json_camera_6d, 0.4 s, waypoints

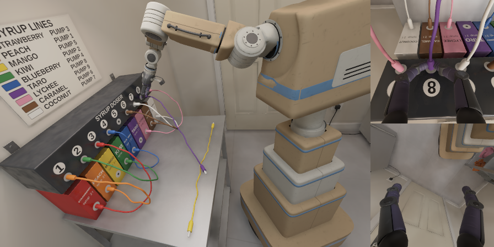R 751 -425 870, 22 79 57, -94 32 -8, 126, tips 0 -74 146, 0 74 147. L -225 -154 944, -33 69 64, -23 60 -76, 8, tips 0 10 145, 0 -15 146. Base. Camera 609, -22 -79 -57
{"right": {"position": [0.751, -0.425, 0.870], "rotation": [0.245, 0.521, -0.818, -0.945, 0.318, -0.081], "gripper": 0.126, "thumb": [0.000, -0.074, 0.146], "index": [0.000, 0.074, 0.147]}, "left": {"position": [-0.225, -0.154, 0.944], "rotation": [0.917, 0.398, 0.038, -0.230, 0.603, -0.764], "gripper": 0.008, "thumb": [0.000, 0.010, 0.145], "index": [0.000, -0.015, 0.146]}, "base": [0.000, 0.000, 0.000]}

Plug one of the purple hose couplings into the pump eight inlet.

{"right": {"position": [0.752, -0.425, 0.870], "rotation": [0.245, 0.521, -0.818, -0.945, 0.318, -0.080], "gripper": 0.126, "thumb": [0.000, -0.074, 0.146], "index": [0.000, 0.074, 0.147]}, "left": {"position": [-0.233, -0.155, 0.948], "rotation": [0.915, 0.401, 0.042, -0.229, 0.604, -0.764], "gripper": 0.000, "thumb": [0.000, -0.019, 0.128], "index": [0.000, 0.026, 0.118]}, "base": [0.000, 0.000, 0.000]}
